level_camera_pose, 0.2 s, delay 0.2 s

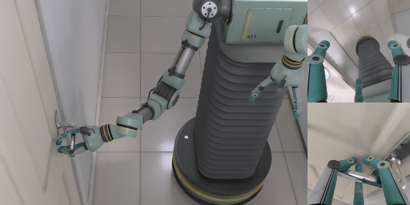R -283 1200 818, -94 28 -18, -12 20 97, 12, tips 0 -12 146, 12 10 147, -11 6 146. L 420 978 869, 0 100 0, -100 0 -2, 142, tips 0 82 147, 71 -41 147, -71 -41 147. Camera 2186, 2 76 65, 100 -3 0
R429800454406528482488520597012t500500500i500500500m500500500 L605744467500600500400500498142t500500500i500500500m500500500

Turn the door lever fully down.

R429794452406522474488550585020i513499504
